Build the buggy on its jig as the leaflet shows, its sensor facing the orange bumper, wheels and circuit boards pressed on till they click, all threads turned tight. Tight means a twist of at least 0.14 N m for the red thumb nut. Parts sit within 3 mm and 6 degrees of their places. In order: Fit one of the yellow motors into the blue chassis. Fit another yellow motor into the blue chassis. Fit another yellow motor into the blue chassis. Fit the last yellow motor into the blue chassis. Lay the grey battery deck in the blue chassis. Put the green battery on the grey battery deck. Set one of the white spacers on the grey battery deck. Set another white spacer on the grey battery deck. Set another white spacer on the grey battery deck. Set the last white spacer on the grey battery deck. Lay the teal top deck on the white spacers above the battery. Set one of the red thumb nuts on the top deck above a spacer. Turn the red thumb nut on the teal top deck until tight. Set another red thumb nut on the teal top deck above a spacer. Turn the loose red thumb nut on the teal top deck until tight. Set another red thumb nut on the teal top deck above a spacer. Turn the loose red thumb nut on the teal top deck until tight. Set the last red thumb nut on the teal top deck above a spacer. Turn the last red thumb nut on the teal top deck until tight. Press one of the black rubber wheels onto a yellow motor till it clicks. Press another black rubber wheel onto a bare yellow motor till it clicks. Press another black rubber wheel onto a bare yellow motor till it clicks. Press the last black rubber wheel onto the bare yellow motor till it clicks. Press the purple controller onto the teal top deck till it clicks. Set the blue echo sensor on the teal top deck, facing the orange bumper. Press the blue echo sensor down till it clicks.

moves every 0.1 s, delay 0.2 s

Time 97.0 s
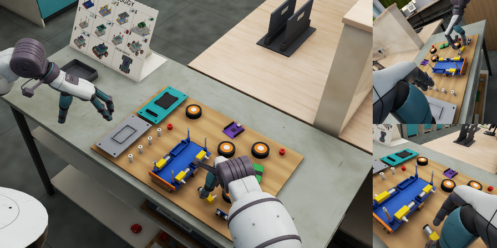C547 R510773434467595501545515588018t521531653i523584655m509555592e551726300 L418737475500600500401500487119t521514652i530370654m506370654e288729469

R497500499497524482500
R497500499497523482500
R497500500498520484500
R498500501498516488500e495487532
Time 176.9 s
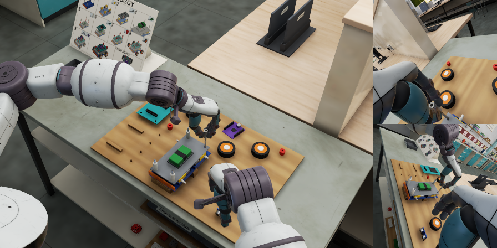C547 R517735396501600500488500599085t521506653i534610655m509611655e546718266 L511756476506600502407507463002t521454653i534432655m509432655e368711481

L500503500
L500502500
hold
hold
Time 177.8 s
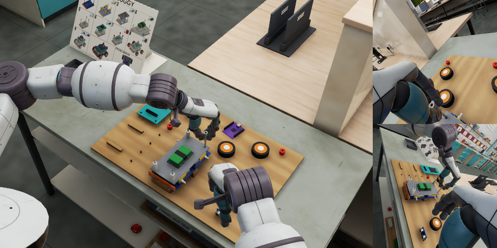C547 R517735396501600500488500599085t521506653i534610655m509611655e546719266 L511759476506600502407507463002t521454653i534432655m509432655e368711481

L500519500
L500516500
L500510499
L500506499e500500500
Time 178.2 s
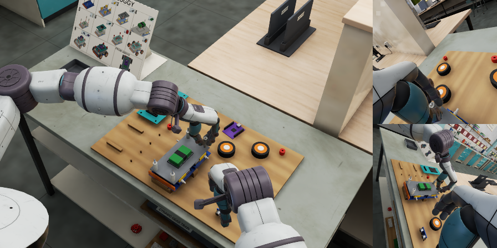C547 R517735396501600500488500599085t521506653i534610655m509611655e546719266 L511767476506600502407506463002t521454653i534432655m509432655e368716482

L500502500
hold
hold
Lt500497499i500501499m500502499
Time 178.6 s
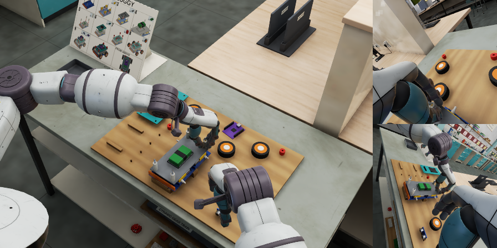C547 R517735396501600500488500599085t521506653i534610655m509611655e546719266 L511769476506600502407506463002t521454653i534432655m509432655e368716482

Lt500499500i500501500m500501500
Lt500501500i500499500m500499500
hold
Lt500501500i500499500m500498500
Lt500501500i500499500
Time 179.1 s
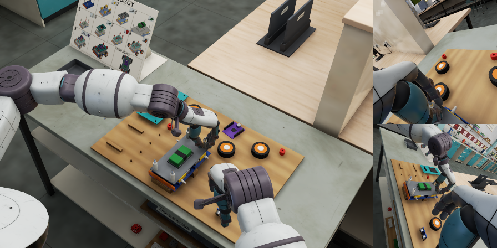C547 R517735396501600500488500599085t521506653i534610655m509611655e546719266 L510769476506600502407506463004t521456653i534431655m509431655e368716482

Lt500505500i500494500m500494500
Lt500507500i500490500m500490500
Lt500505500i500492500m500492499
Lt500502500i500496500m500497500
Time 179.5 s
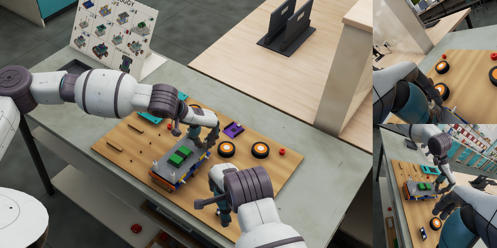C547 R517735396501600500488500599085t521506653i534610655m509611655e546719266 L510769476506600502407506463008t521457653i534429655m509428655e368716482

hold
Li500501500
Lm500501500
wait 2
L500496500
L500492500t500502500i500498500m500498500
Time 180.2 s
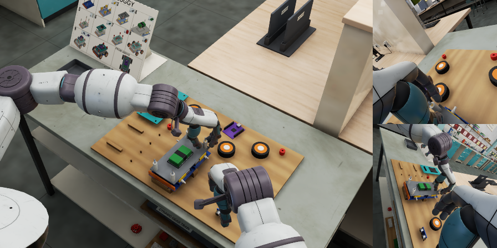C547 R517735396501600500488500599085t521506653i534610655m509611655e546719266 L510769476506600502407506463019t521462653i534423655m509422655e368716482

L500484500t500505500i500494500m500495500
L500479500t500508500i500491500m500492500
L499474502500498500500t500510500i500490500m500490500e501484497
L497473505500495500500t500511500i500489500m500489500
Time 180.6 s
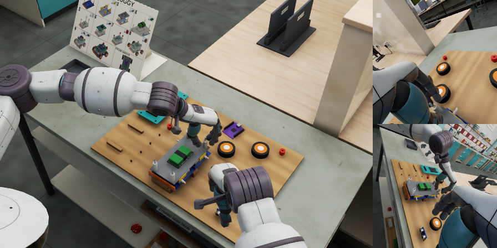C547 R517735396501600500488500599085t521506653i534610655m509611654e546719266 L510765476506600502407506463023t521464653i534421655m509420655e368714482

L493476512500489500500t500512500i500489500m500489500
L489485518499483501500t500512500i500489500m500489500
L486492525499477500500t500512500i500489500m500489500
L483497528500472500500t500511500i500489500m500489500e497488498
